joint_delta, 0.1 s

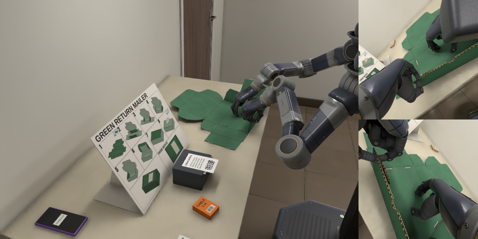R joints 31 56 -83 94 40 -64 28, 510 -16 17, 1 1 -100, 83 55 1, 38, tips 16 21 124, 24 74 125, 6 74 125, -10 41 66, -21 39 60. L joints 46 51 -87 119 22 -91 58, 440 110 54, 0 0 -100, -100 3 0, 0, tips 18 -37 109, 19 -53 110, 6 -45 63, -10 -43 56, -22 -42 51. Torso joints 569. Base. Camera 202 1236 742, 40 -76 -51, -89 -46 -2

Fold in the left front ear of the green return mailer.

R506486485491488512496511t500490501i500500501m500500500r500501499l500500500 L516528550513568487455502t500506502i499500499m500499499r500500500l500500500 T499 B500500500
